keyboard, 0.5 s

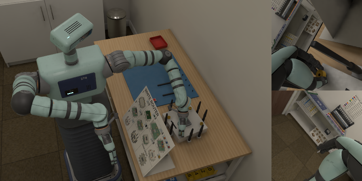R -85 1057 576, 0 100 0, 38 0 -93, 81, tips 13 -10 103, 18 89 104, 3 90 105. L 297 1335 864, 8 100 0, 2 0 100, 13, tips 12 -25 104, 18 -50 105, 4 -52 105. Base. Camera 1405, 2 74 67, 100 -2 0

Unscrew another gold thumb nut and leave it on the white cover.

L> d16 r2 w11 x12
